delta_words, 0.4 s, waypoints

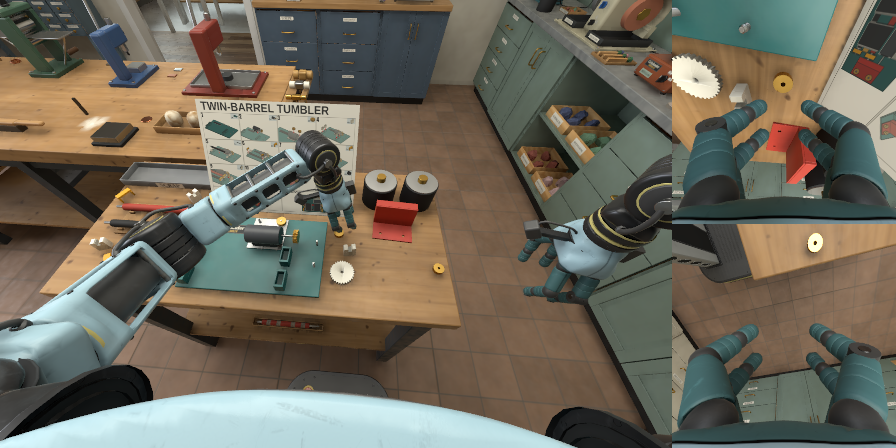R 362 407 178, 0 100 0, 28 0 96, 52, tips 19 -34 131, 19 34 131, -19 34 131, -19 -34 131. L 23 508 381, 26 96 2, -8 0 100, 34, tips 19 25 131, 19 -25 131, -19 -25 131, -19 25 131. Base. Camera 582, 0 81 58, 100 0 0

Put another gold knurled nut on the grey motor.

R right 0 open 1t500500500i500500500m500500500r500500500 L right 1 down 52 near 1 tipaway 0 close 1t500500500i500501500m500500500r500500500 B500500500
